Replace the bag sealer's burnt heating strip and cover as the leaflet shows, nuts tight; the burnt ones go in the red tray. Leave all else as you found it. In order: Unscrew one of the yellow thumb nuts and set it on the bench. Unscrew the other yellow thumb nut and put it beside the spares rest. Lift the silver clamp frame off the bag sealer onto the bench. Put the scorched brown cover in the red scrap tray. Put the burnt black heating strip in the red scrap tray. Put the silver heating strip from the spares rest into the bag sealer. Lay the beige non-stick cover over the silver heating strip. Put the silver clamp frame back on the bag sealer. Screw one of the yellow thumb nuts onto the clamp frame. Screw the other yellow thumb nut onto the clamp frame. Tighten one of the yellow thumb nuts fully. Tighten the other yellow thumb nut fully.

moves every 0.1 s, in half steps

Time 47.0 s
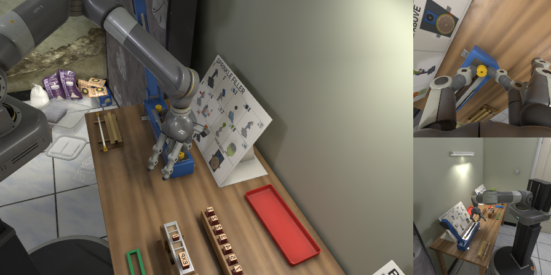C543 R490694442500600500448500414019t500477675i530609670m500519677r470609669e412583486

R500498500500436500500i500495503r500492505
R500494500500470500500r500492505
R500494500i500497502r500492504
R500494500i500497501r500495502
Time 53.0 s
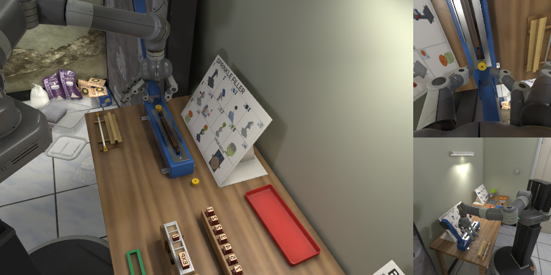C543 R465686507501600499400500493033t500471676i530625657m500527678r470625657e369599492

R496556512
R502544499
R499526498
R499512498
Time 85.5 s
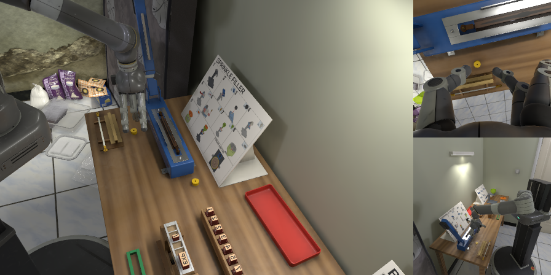C543 R449687488508599494505493400046t500464676i530620661m500533678r470624657e352580486

R556480484487572477500
R556480484487572477500i500503497e502578512
R553478483488572479500i500503497e517572513
R555478482488570479500i500503497e533566514
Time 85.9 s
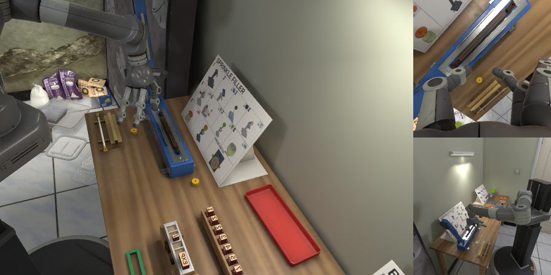C543 R461682484517596477450488414046t500464676i530619662m500533678r470624657e354595489

R558480483489570476500i500503497
R555486482490570478500i500503497
R552510479489564481500i500503497
R546534479490552484500
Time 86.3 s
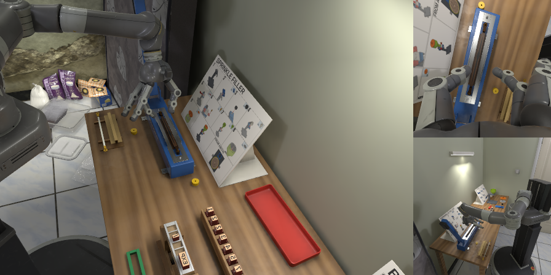C543 R473680480515590460412494453046t500464676i530616664m500533678r470624657e366608492

R527554482495528491500i500505496
R510560488501508496500
R500550494
R497534499i500505496
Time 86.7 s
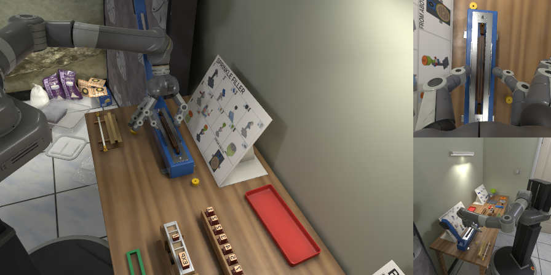C543 R477691476513589456406497465046t500464676i530620661m500533678r470624657e371618491

R501514502i500504496
R500504500
Ri500504496
Ri500503497
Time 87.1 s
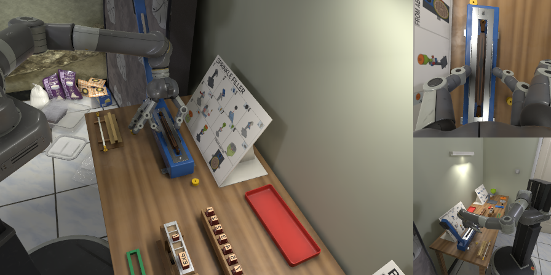C543 R477693477514589457407497464046t500464676i530621661m500533678r470624657e371620491

Rt500505500i500504496m500496500
Rt500512500m500489500
hold
Rt500512500m500489500
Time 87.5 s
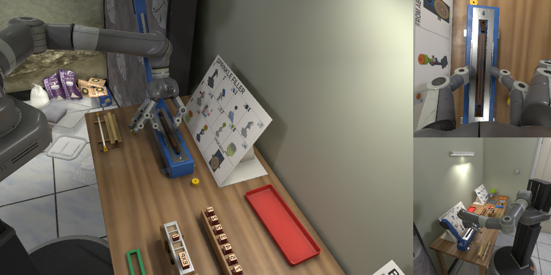C543 R477693477514589457407497464030t500473676i530620661m500526678r470624657e370619491

Rt500502499m500496499
Rt500511495i500502498m500478491r500495504
Rt500522489i500498501m500462481r500493506
Rt500528487i500495504m500456476r500492506
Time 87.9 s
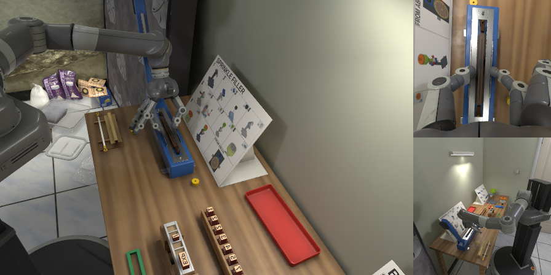C543 R477693477514589457407497464029t500473675i530616664m500525678r470620661e370619491

Ri500494505r500492506
R502500499i500496503r500492506
R502498499i500497502r500492505
R502496499t500526489i500497502m500460479r500492505
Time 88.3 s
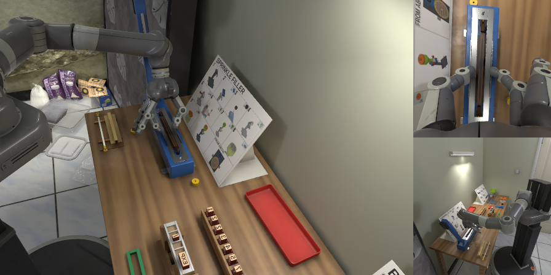C543 R477693477514589457407497464029t500473675i530610669m500525678r470610668e371619491

R500492500t500520492i500496503m500467485r500492505
R500490500t500515495i500494503m500475490r500492505
R498488501t500516494i500497502m500473488r500492505
R500488500t500512496m500480492r500491504
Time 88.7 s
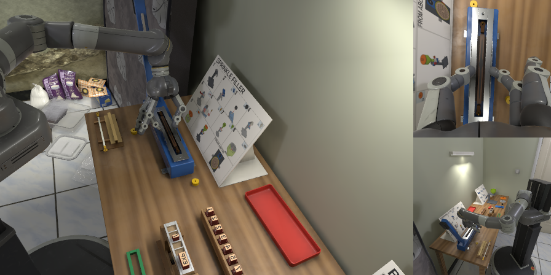C543 R477691477514589457407497464029t500473675i530602674m500525678r470601673e370618491

R500486500t500515495i500504497m500475490r500491504
R500484500t500518493i500505497m500471487
R500482500t500521492m500466484r500498501
R500480500t500524490m500462481
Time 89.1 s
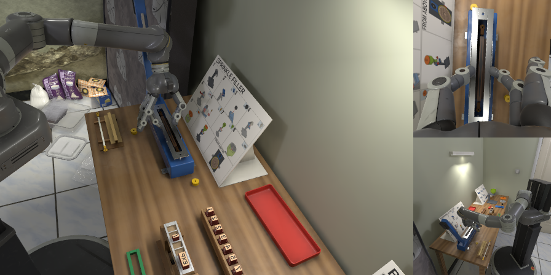C543 R477688477514589457407497464029t500473675i530606672m500525678r470594676e370616491

R500482500498500501500t500527488m500458478
R500490500t500528487m500456476
hold
hold
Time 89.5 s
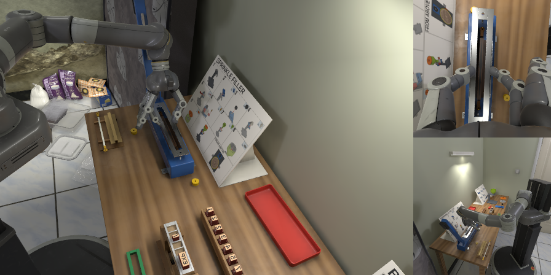C543 R477686477514589456407497464029t500473675i530607671m500525678r470594676e370615492

R497486492
R492474484
R479480459e473496497
R469494431
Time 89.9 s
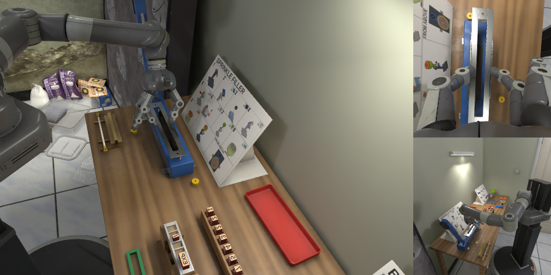C543 R473683470514589456407497464029t500473675i530607671m500525678r470594676e367613491

R459502411
R454504402
R451504399501502502500
R453506398
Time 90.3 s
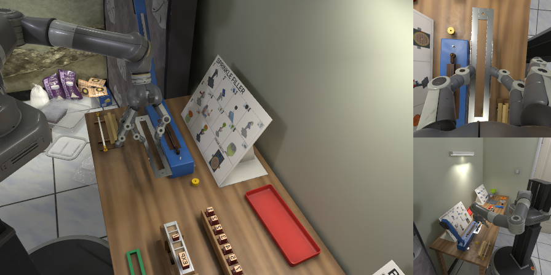C543 R463684449513590457407497464029t500473675i530607671m500525678r470594676e357613489

R455522404
R461542416e474538486
R475568449e484558485
R491586480e492566484
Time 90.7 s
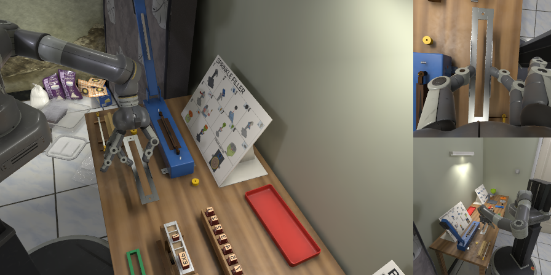C543 R456696434513589457407497465029t500473675i530607671m500525678r470594676e351621487

R498580494
R499562498e504526494
R500542500e508498504
R501526502e506490506
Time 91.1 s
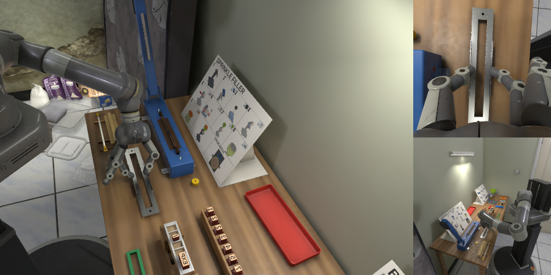C543 R456709433513589457406496465029t500473675i530607671m500525678r470594676e352628485

R501510502e503494503
Re503496501
R500498500
hold
R500500500t500528488m500457477
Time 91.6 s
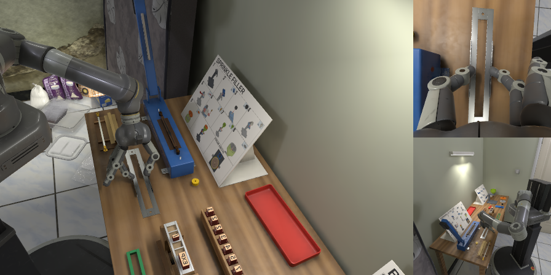C543 R456710434513589457406496465029t500473675i530607671m500525678r470594676e353627485

Rt500520492i500505497m500468484r500508496
R500498500t500503498i500510493m500490495r500520489
Rt500492500m500507499r500524486
Rt500490501i500515488m500510500r500521487
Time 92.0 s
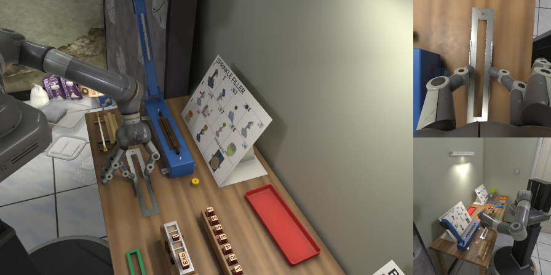C543 R456710433513589457406496465032t500470675i530614666m500525677r470614665e353627485

Rt500490501m500513502r500514489
Rt500494501m500507501
Rt500498500
Rr500505496
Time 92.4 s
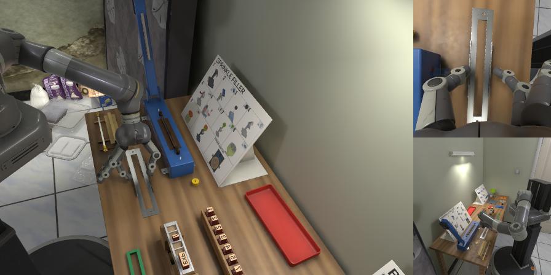C543 R456709434513589457406496465049t500463676i530624657m500535678r470621661e353627485

R500498500m500499500r500503497
R500494500r500504496
R500486500r500501499
R500474500r500501499
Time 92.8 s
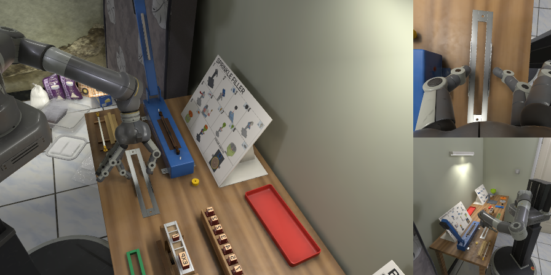C543 R456707434513589457406496465048t500463676i530625657m500534678r470625657e353626486

R500458500
R500444500
R499438498500500500500
R500442500
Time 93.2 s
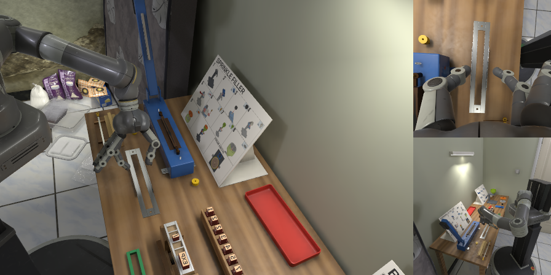C543 R456695433513589457407497465048t500463676i530625657m500534678r470624657e353618487

R500456500
R500472500
R500486500
hold
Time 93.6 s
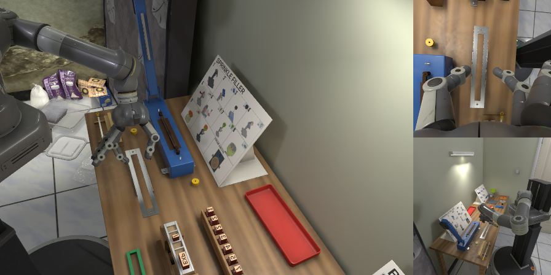C543 R455689434513589457407496465048t500463676i530625657m500534678r470624657e352612488

hold
Rm500501500
Rt500492503m500508502
Rt500474506m500526505
Rt500456503m500544502
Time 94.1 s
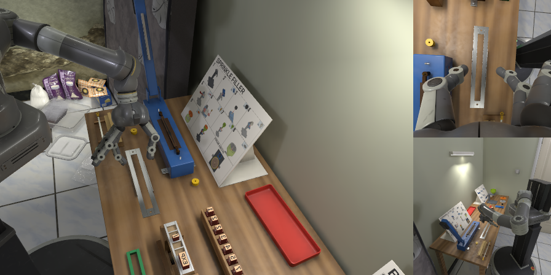C543 R455690434513589457407496465075t500451680i530625657m500549682r470624657e352613488

Rt500451498m500545499
Rt500465495m500534495
Rm500517496
Rt500492497
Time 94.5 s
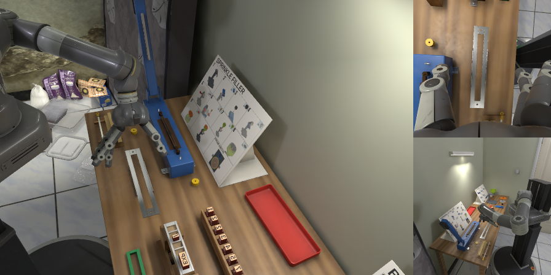C543 R455690434513589457407496465152t500411677i530625657m500589679r470624657e352613488

hold
R500498500t500501499m500497500
R500486500t500511499m500489500
R503472503m500489500
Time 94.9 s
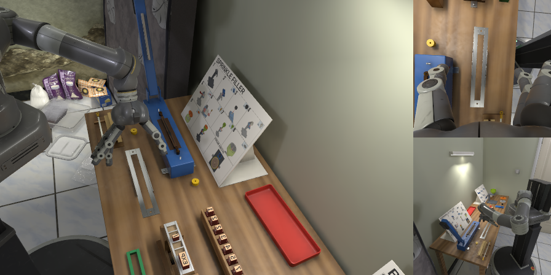C543 R456687434513589457407496465144t500415677i530625657m500583679r470624657e352612488

R507468512t500510499m500490499
R509472520t500508499m500490499
R515480529t500507500m500489500
R517490534501500502500t500506500m500488500
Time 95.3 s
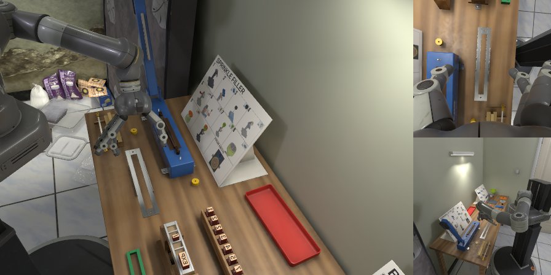C543 R458682439513589457407496465122t500425676i530625657m500570678r470624657e353607489

R518496538t500507500m500488500
R518498538t500507500m500488500
R518498538t500508500m500488500
R520498537t500508500m500488500
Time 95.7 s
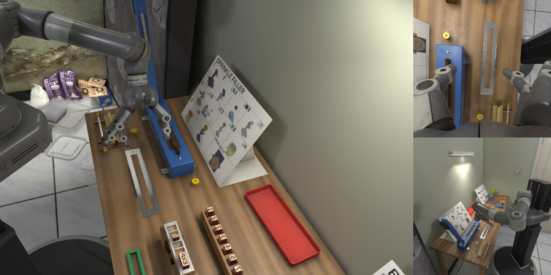C543 R462681447512589457407496465100t500432676i530625657m500556678r470624657e357606490

R518500538501500502500t500508500m500488499e518506504
R517500536t500509500m500488493e518506504
R517500536t500509500m500488488
R517498536t500510500m500487484
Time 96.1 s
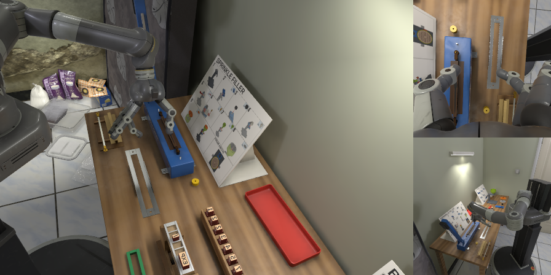C543 R466681455511590457407495465075t500441676i530625657m500540670r470624657e360607491

R517498536503500501500t500510500m500489488
R518500538t500510498m500490493
R520500537t500511492m500491497
R518498538t500512487m500494499
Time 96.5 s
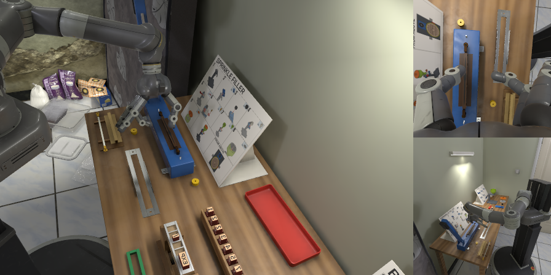C543 R471681464511590458407494465050t500454673i530625657m500527660r470624657e365606492

R518500538501498502500t500512483m500495500
R517502536t500512487m500496500
R517506536t500509493
R517510536t500507498
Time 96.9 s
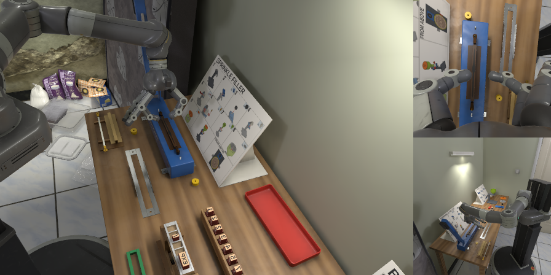C543 R474682472510590458407494464032t500468657i530625657m500523660r470624657e370606492

R517518530501500502500t500506500m500499500
R514526522t500505501
R510534509t500503500m500498499
R504540501502500499500t500507498i500498502m500490496r500496504
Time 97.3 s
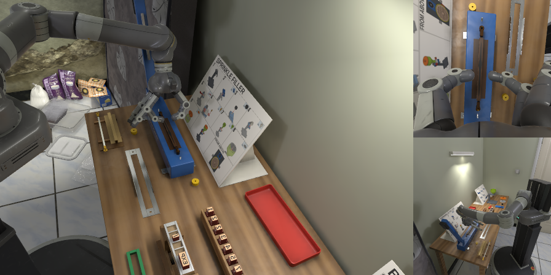C543 R477688476509590458407492465026t500472658i530625657m500522659r470624657e374609492

R502540495t500501500i500500499m500498500r500500501
R502540493t500507497i500498502m500490496r500496504
R501536496t500501501i500502498m500505502r500501498
R499528498i500504496m500505502
